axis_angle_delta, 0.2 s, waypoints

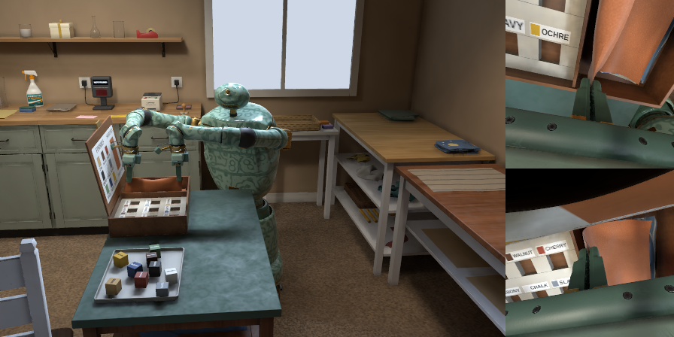R 672 -249 132, 6 -9 -99, -86 -50 -1, 3. L 566 -64 132, 0 0 -100, -86 -50 0, 3. Base. Camera 2125 996 834, -86 -39 -33, -42 91 1

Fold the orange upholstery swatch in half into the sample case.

right position: 0.7 0.5 -1.5; rotation: 0.22 -0.97 0.06 0.8; gripper: 0.4
left position: 0.7 0.4 -1.6; rotation: 0.24 -0.97 0.06 0.6; gripper: 0.5
base: 0.0 0.0 0.0
